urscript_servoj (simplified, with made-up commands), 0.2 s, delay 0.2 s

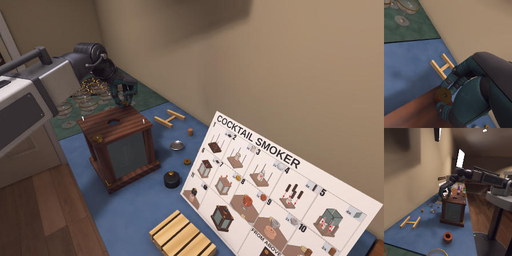R joints -18 98 74 -2 -62 3, 672 213 1081, -1 0 -100, 97 26 -1, 21, tips 14 29 121, 23 65 122, 6 64 122, -8 31 74, -18 31 67. Torso joints 706. Base. Camera 251 -439 1457, 65 52 -56, 61 -79 -2
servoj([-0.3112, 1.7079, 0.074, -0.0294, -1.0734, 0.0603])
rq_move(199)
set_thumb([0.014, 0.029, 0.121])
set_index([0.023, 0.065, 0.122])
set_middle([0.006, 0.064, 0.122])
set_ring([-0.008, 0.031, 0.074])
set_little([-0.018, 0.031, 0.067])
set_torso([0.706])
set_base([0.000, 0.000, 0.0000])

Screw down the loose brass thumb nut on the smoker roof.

servoj([-0.4656, 1.7003, 0.113, -0.5744, -1.3994, 1.1132])
rq_move(241)
set_thumb([0.017, 0.045, 0.116])
set_index([0.022, 0.059, 0.121])
set_middle([0.005, 0.055, 0.119])
set_ring([-0.008, 0.029, 0.069])
set_little([-0.016, 0.031, 0.061])
set_base([0.000, 0.000, 0.0001])
